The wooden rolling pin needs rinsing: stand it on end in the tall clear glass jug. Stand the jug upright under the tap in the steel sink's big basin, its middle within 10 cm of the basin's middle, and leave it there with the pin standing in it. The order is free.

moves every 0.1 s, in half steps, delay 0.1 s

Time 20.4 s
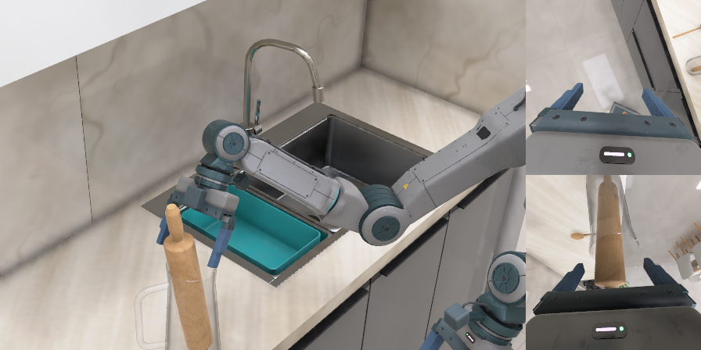C535 R477754554469580449580493441110e569759593 L571735454460590482459500591110e653630424

R527434545
R521446535
R514466523
hold
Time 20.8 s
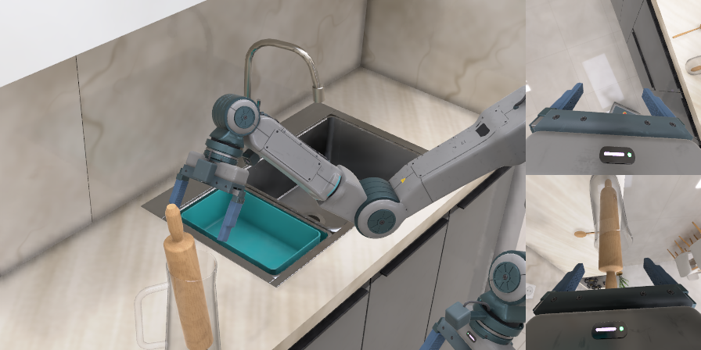C535 R480744561469580448580493441110e568758597 L571735455460590482459500591110e653630424

hold
hold
hold
hold
hold
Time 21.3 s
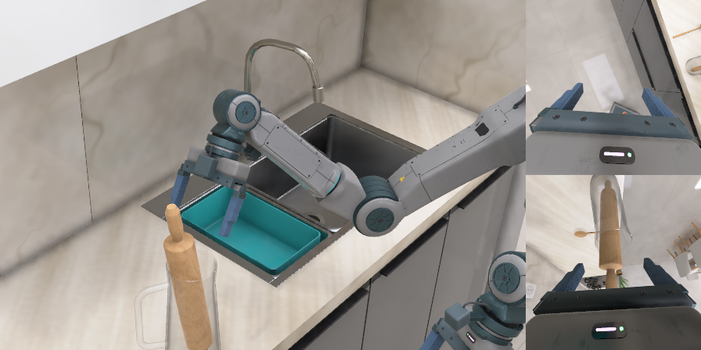C535 R481743561469580448580492441110e567757598 L571735455460590482459500591110e653631424

hold
R502498504
hold
R502498504
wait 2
R506506510496500506500
R514514518489500511500
R520526528480498519500
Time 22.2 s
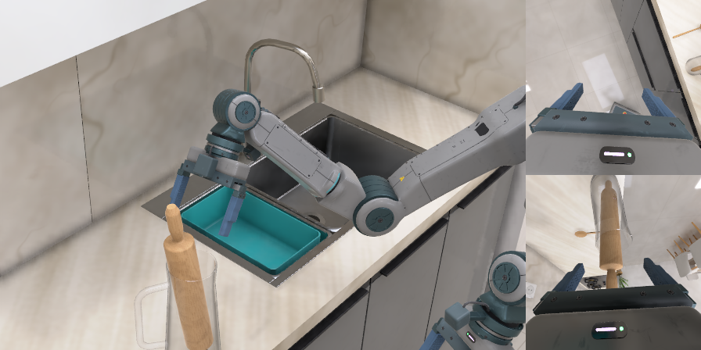C535 R481743562469580448580493441110e567757598 L571735455460590482459500591110e653631424

R526532532474498526500
R531538535473498528500
R532538530473500528500
R530538525476500525500
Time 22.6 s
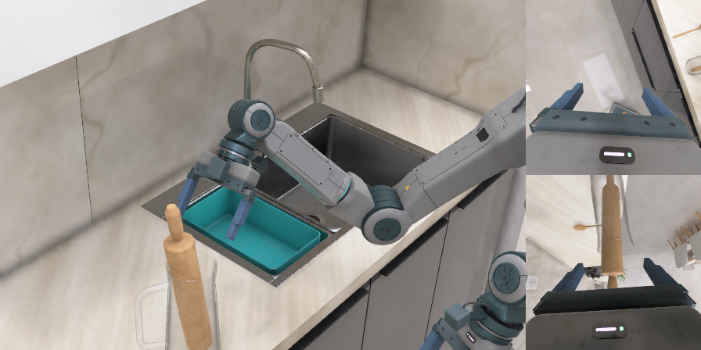C535 R484749566461569439581495442110e575769605 L571735455460590482459500591110e653630424

R525536518477500522500
R521532513482500518500
R515526511485500515500
R510518509
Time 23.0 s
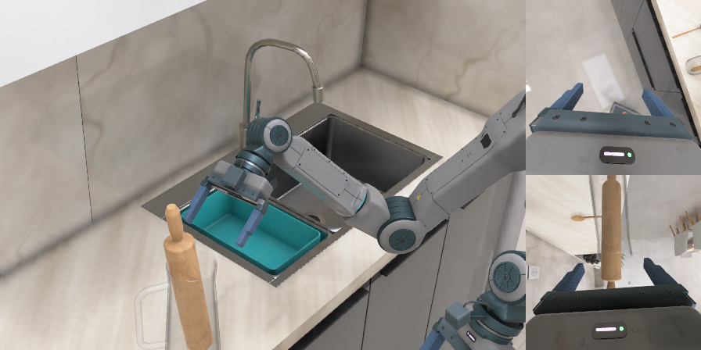C535 R488755569452555431582499442110e585780612 L571735455460590482459500591110e653631424

hold
hold
R503498503
hold
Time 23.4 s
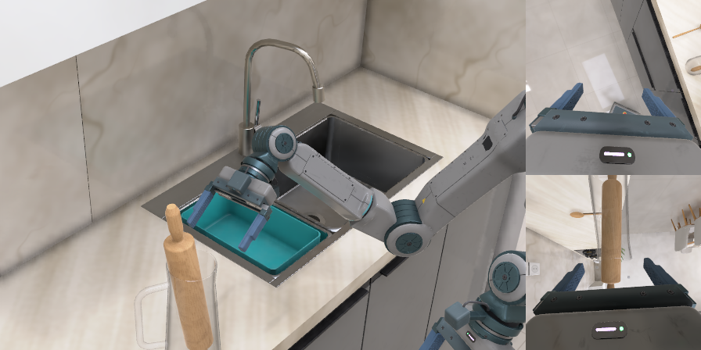C535 R489757570450550429582500442110e588784614 L571735455460590482459500591110e653630424

hold
R494508485
R483520468
R473530450498500501500
R468536444
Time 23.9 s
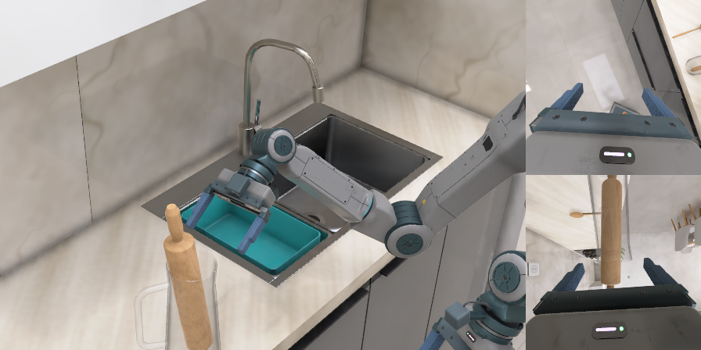C535 R488758568450550429582500442110e588784612 L571735455460590482459500591110e653630424

R465538441
R464538443
R466534449
R469530456
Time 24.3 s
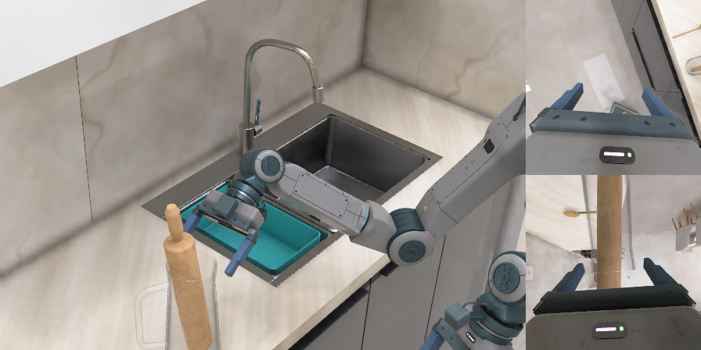C535 R482765559450550429582499443110e588782604 L571735454460590482459500591110e653630424

R477524464
R482518473
R489510483
R494504492
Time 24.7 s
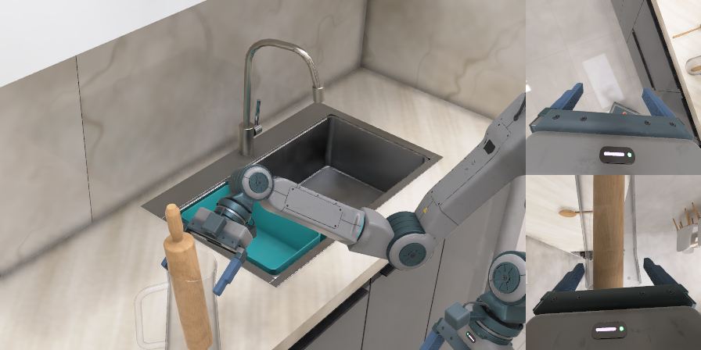C535 R477769552450550429582499443110e586780599 L571735455460590482459500591110e653630424

hold
hold
hold
R503498503501500502460
R503498503501500502460
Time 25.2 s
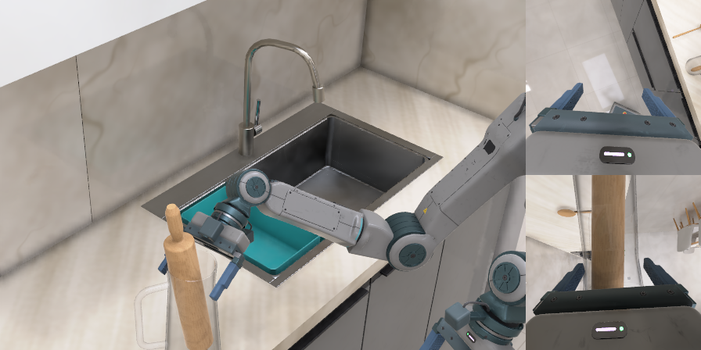C535 R476770551450550429582500442110e586780599 L571735455460590482459500591110e653630424

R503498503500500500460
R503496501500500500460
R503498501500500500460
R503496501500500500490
